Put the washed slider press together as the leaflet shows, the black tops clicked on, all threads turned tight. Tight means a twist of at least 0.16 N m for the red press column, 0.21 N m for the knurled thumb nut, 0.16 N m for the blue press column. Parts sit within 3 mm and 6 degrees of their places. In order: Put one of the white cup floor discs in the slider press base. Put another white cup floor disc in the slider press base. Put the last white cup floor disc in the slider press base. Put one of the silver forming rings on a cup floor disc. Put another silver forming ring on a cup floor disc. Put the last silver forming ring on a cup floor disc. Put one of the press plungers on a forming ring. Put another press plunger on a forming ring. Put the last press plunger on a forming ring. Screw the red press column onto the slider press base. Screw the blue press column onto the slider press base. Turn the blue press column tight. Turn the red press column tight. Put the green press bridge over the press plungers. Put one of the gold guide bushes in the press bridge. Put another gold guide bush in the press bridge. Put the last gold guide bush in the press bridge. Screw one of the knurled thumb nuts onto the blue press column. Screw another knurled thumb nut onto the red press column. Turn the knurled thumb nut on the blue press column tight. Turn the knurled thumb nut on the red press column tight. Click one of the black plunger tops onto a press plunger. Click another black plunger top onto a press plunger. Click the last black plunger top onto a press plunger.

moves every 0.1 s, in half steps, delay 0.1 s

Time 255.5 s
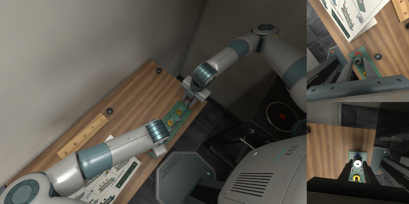C565 R563688340500600499579500438040e634616387 L516688282500600500445500583040e447603236

R503498498500350500500 L501498497501350502500e502544480
R502498499500350500500 L501498497501350502500
R501498497500350500500 L502498499501350502500
R501498497500352500500 L501500497500352500500e508546482
R501498497500354500500 L501500497500354500500e507538484
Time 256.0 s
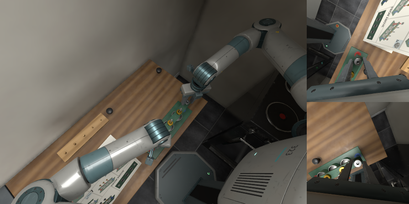C565 R563688340500600499594500533040e632611388 L516688281500600500400500498040e448612232

R502498499500354500500 L499500498500354500500e506530487
R502498499500356500500 L501498497501356502500
R501498497500388500500 L502498499501386502500
R501498497500430500500 Le503516493
R501498497
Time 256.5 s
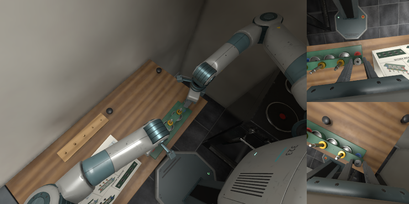C565 R563688340500600499528500596040e630605389 L516688281500600499444500417040e449619229

R502498499500488500460 L501500497500490500460
R502498499
hold
hold
R501498497500504500500 L500498496500502500500
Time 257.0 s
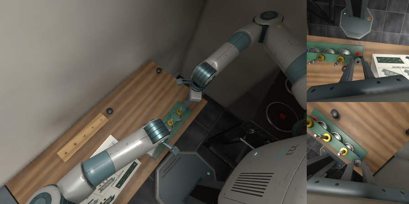C565 R563688340500600499514501599029e630604390 L516688282500600500456500410029e450619229

R501498497500536500500 L500498496500536500500
R501498497500578500500e503512498 L500498496500578500500
R501498497502616499500 L500498496500616500500
R501498497502634499500 L501500497500636500500e490452518
R501498497502642499500 L501500497500644500500
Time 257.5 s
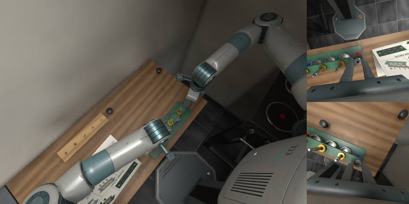C565 R563688340500600499551501586029e631606389 L516688282500600500425500434029e449617230

R501498497500644500500 L501500497500646500500
R501498497500646500500 L501500497500646500500e494452517
R501498497500646500500 L501500497500646500500
R502498499499646498500e508524493 L501500497500646500500
R502498499499646498500 L501500497500646500500
